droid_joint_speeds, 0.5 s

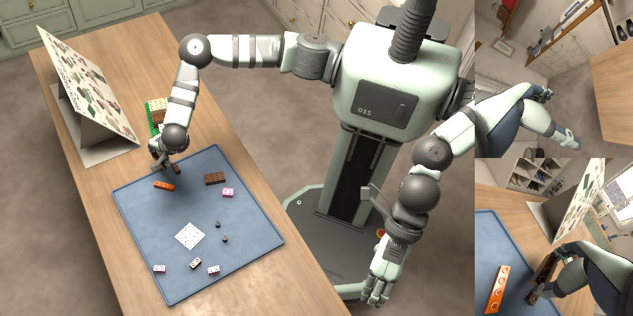R joints 107 70 41 91 84 20 48, 322 -568 81, -1 1 -100, -42 -91 -1, 57, tips 13 4 105, 20 74 105, 6 74 105, -8 36 47. L joints 152 4 31 94 32 -21 -2, 571 92 391, 0 0 -100, -100 0 0, 81, tips 13 10 103, 18 -89 104, 3 -89 105, -11 -90 102. Torso joints 796. Base. Camera 996 -12 1280, -53 -23 -82, -41 91 0

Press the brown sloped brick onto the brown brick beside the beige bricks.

[0.14, -0.19, -0.60, -0.55, -0.07, -1.00, 0.63, 0.47, 0.000, 0.000, 0.000, 0.000, 0.000, 0.000, 0.000, 0.000, 0.000, 0.000, 0.000, 0.000, 0.00, 0.00, 0.00, 0.00, 0.00, 0.00, 0.00, 0.00, 0.000, 0.000, 0.000, 0.000, 0.000, 0.000, 0.000, 0.000, 0.000, 0.000, 0.000, 0.000, 0.000, 0.000, 0.000, 0.000]
